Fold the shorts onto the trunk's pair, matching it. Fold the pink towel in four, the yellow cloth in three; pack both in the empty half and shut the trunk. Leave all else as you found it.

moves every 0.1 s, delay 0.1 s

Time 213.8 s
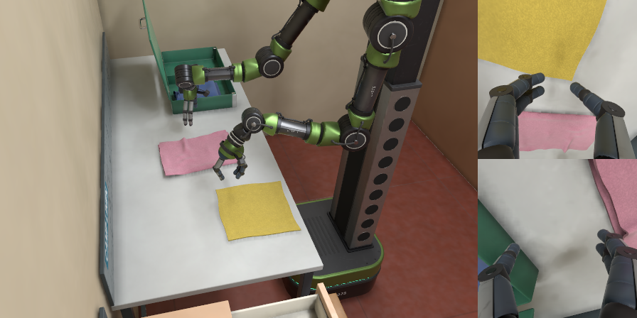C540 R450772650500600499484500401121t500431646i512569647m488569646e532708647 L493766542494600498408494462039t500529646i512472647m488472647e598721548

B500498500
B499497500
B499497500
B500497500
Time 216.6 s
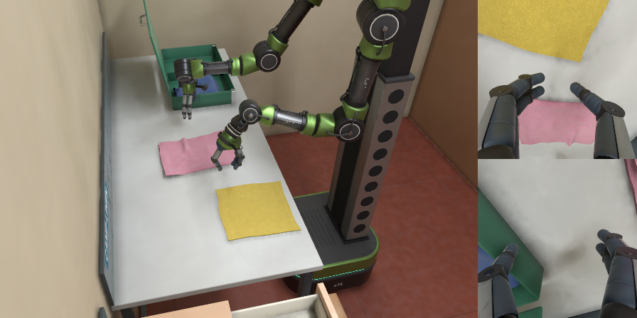C540 R448773662500600499484499401123t500428645i512569647m488569646e530708660 L491766555494600498408494462039t500529646i512472647m488472647e596721561

Rt500490496 B500495500
Rt500490496 B500496500
B500496500
B500496500
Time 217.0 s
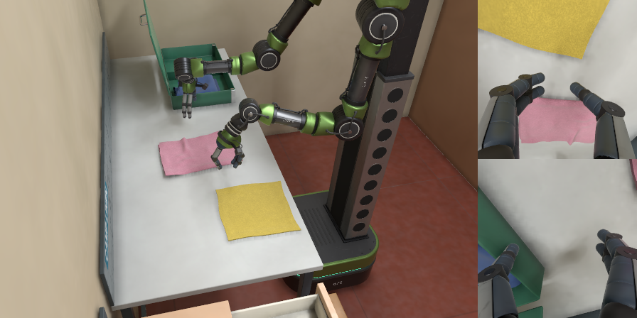C540 R448772664500600499484499401122t500429645i512569647m488569646e530708661 L491766557494600498408494462039t500529646i512472647m488472647e596721563

Rt500490496 B500496500
B500497500
Rt500491496 B500498499
B500498499
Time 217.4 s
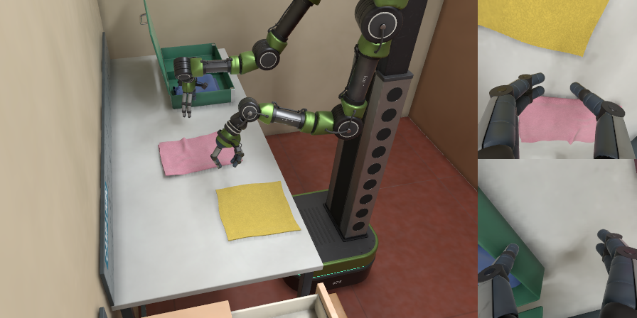C540 R447772665500600499483499401122t500429645i512569647m488569646e529708663 L490766558494600498408494462039t500529646i512472647m488472647e596721564

B499498500
hold
B500499500
hold
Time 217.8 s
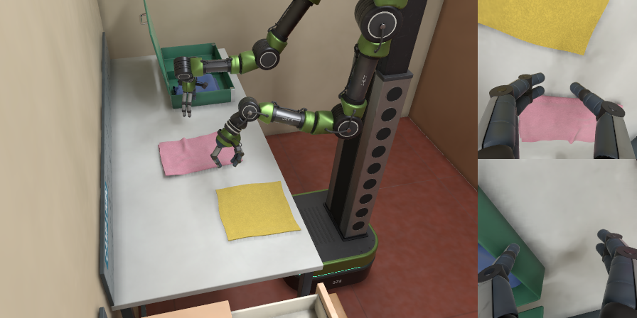C540 R447772666500600499483499401121t500430645i512569647m488569646e529708664 L490766559494600498408494462039t500529646i512472647m488472647e596721565

Rt500490496
B500494500
B499483500
Rt500489496 B498471500
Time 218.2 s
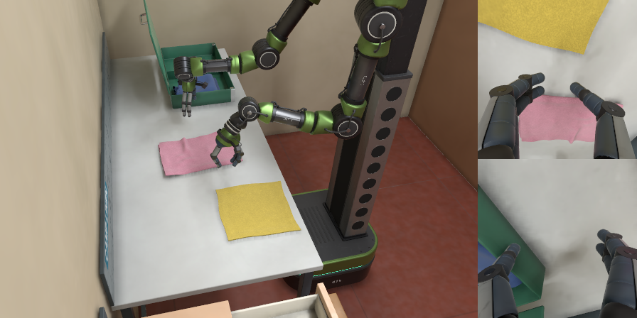C540 R447772667500600499483499401120t500432646i512569647m488569646e529708664 L490766559494600498408494462039t500529646i512472647m488472647e595721566

B497468500
B498476500
Rt500488496
hold
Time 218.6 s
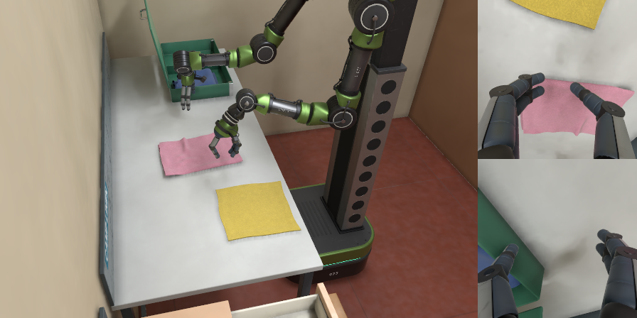C540 R445773680500600499483499401124t500427644i512569647m488569646e527708676 L488765573494600497407494463039t500529646i512472647m488472647e594721577

Rt500494497
Rt500499499
Rt500508503
Rt500509504
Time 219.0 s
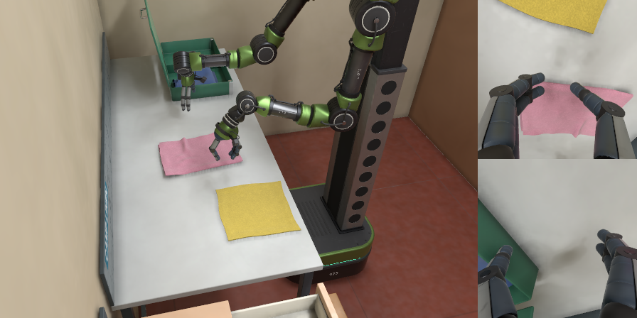C540 R445772677500600500484500401126t500421642i512569647m488569646e527708676 L488766569494600499408494462039t500529646i512472647m488472647e594721577

Rt500508503
hold
hold
hold
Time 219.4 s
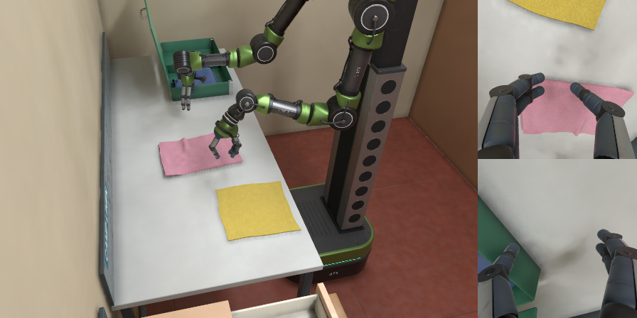C540 R445773679500600499484499401121t500430645i512569647m488569646e527708676 L488765571494600498408494462039t500529646i512472647m488472647e593721577

R502497499t500502501i500499501m500498501
R502495500500499500500t500507502i500495502m500494502
R502493501500498500500t500502500i500499500m500498500
R502492501t500509502i500493501m500493501
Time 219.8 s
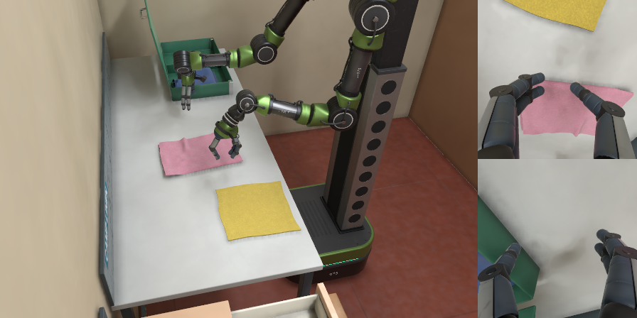C540 R445772678500600499484500401118t500432646i512568648m488567647e528708676 L488766571494600498408494462039t500529646i512472647m488472647e593721577

R502491501500497500500t500499499i500501499m500500499
R502491501t500502499i500498499m500497499
R503490501500497500500i500499499m500498499
R503490502501497500500t500502499i500497499m500497499
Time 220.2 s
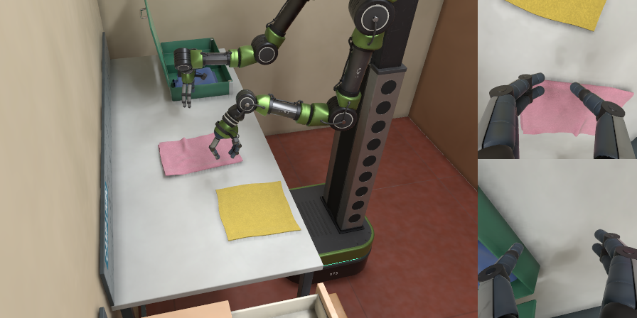C540 R446769679500600499487499401110t500436646i512564647m488562647e529709676 L488766571494600498408494462039t500529646i512472647m488472647e593721577

R503490502501497500500t500504500i500497500m500496500
R502490502500496500500t500504500i500496500m500495500
R503490502500496500500t500504500i500496500m500495500
R503490503500496500500t500504500i500492500m500495500
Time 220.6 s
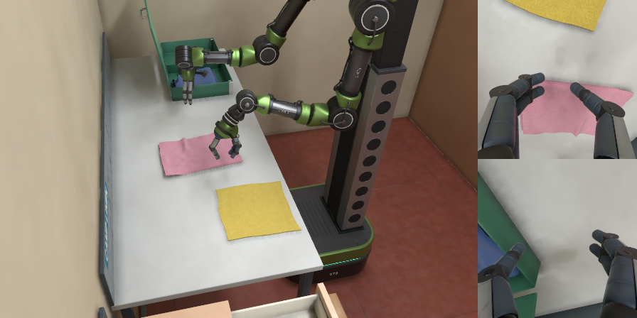C540 R446766680500600500491500400101t500440646i512560647m488557647e530709676 L488765571494600498408494462039t500529646i512472647m488472647e593721577

R503490504500495500500t500504500i500496500m500495500
R503490506500495500500t500508500i500493500m500495500
R502490509500494500500t500504500i500496500m500495500
R502490511500494501500t500507500i500492500m500495500
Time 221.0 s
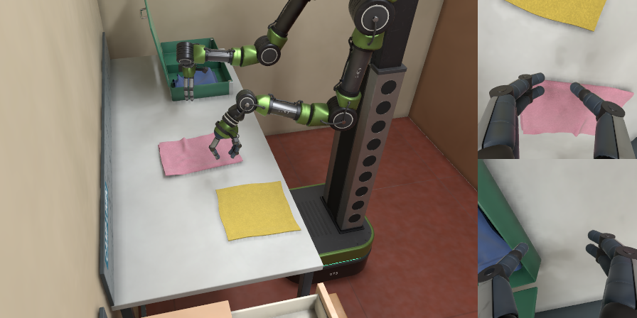C540 R447763681500600500496500400091t500445646i512554647m488552646e532710677 L488766571494600498408494462039t500529646i512472647m488472647e593721577

R502490513500494500500i500496500m500495500
R502491514500494500500t500508500i500492500m500495500
R501493515501493500500t500504500i500496500m500495500
R501495515501493500500t500508500i500492500m500491500
